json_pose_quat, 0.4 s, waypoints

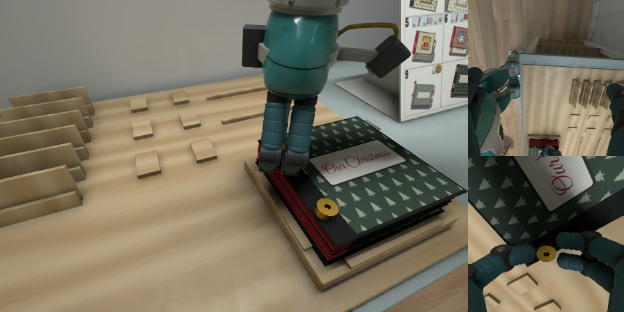R 352 -155 68, 1 0 -100, -85 52 -1, 19, tips 0 -19 129, 12 17 131, -12 18 131. L 289 343 354, 1 0 -100, 100 0 1, 126, tips 0 75 145, 12 -74 147, -12 -74 147. Base. Head -22 42. Camera 186 -31 243, 69 -28 -67, -37 -93 0
{"right": {"position": [0.352, -0.155, 0.068], "rotation": [0.005, -0.489, 0.872, 0.000], "gripper": 0.019, "thumb": [0.000, -0.019, 0.129], "index": [0.012, 0.017, 0.131], "middle": [-0.012, 0.018, 0.131]}, "left": {"position": [0.289, 0.343, 0.354], "rotation": [0.002, 0.706, 0.708, 0.004], "gripper": 0.126, "thumb": [0.000, 0.075, 0.145], "index": [0.012, -0.074, 0.147], "middle": [-0.012, -0.074, 0.147]}, "base": [0.000, 0.000, 0.000], "head": [-0.384, 0.734]}

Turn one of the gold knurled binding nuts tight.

{"right": {"position": [0.353, -0.154, 0.068], "rotation": [0.003, -0.825, 0.564, 0.000], "thumb": [0.000, -0.020, 0.130], "index": [0.012, 0.018, 0.131], "middle": [-0.012, 0.019, 0.131]}, "left": {"rotation": [0.003, 0.706, 0.708, 0.005]}, "head": [-0.368, 0.722]}
